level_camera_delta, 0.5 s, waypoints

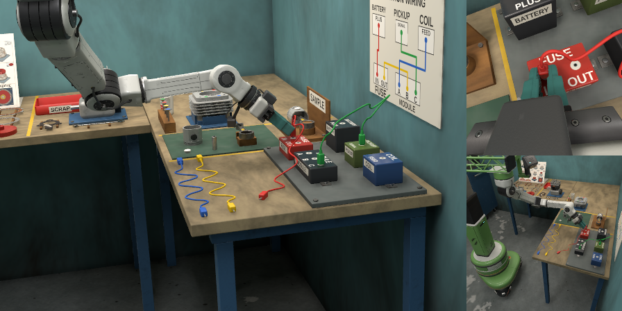R 122 550 2003, 75 67 2, 3 0 -100, 14. Base. Camera 631, -2 30 96, 100 5 0

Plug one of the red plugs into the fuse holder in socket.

R498522499500500506486 B500500500
